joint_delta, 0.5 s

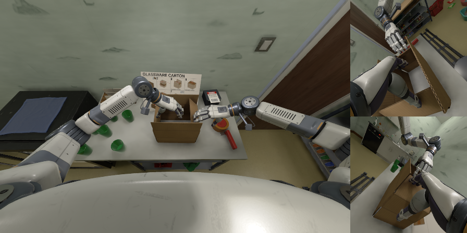R joints 48 63 -76 102 136 -45 -89, 431 -159 229, 1 43 -90, 2 90 43, 96, tips 15 -12 123, 21 105 124, 4 105 125, -13 107 122, -28 101 104. L joints 45 31 -55 106 74 -74 -31, 456 28 254, 0 1 -100, -2 100 1, 96, tips 15 18 121, 21 -106 124, 4 -107 125, -12 -107 122, -28 -105 102. Torso joints 919. Base. Head 0 57. Camera 119 -1 777, 54 0 -84, 0 -100 0

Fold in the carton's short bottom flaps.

R458458489457494539460500t500500500i500500500m500502500r500500500l499503498 L472453466446450547484493t500487504i500500500m500500500r500501500l500500500 B500500500 E500500
